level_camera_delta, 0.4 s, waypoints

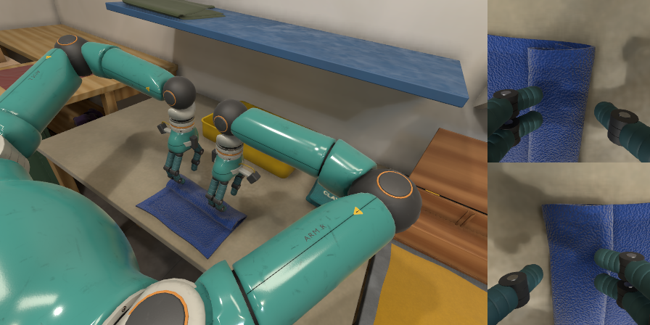R 2 476 444, 2 100 2, -57 2 -82, 42, tips 0 -30 145, 12 29 146, -12 29 147. L -116 474 530, 2 100 1, 55 -2 83, 42, tips 0 30 145, 12 -29 147, -12 -29 146. Base. Camera 1342, 6 62 78, 100 -10 0

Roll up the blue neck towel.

R508525512485499510501t500500500i500500500m500501500 L510525515485500510501t500500500i500500500m500500500 B500500500
